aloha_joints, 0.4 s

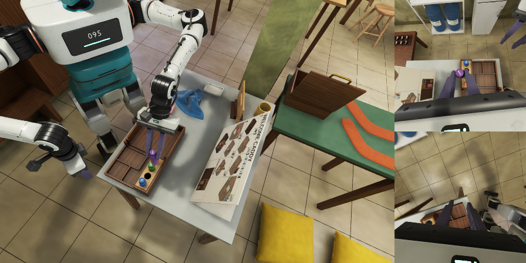R joints 103 49 -108 99 -83 81 -43, 479 -260 153, 0 0 -100, -100 -1 0, 42. L joints 105 15 -104 75 104 -57 5, 593 -34 234, 28 -37 -89, -81 -59 0, 27. Torso joints 388. Base. Camera 897 -152 935, -36 37 -86, 59 80 10
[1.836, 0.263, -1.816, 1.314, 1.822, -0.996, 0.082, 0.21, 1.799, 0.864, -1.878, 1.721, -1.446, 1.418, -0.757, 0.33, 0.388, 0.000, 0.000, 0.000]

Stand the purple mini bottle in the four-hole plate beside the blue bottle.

[1.739, 0.179, -1.803, 1.243, 1.789, -0.947, 0.013, 0.17, 1.798, 0.865, -1.878, 1.721, -1.446, 1.417, -0.757, 0.33, 0.388, 0.000, 0.000, 0.000]
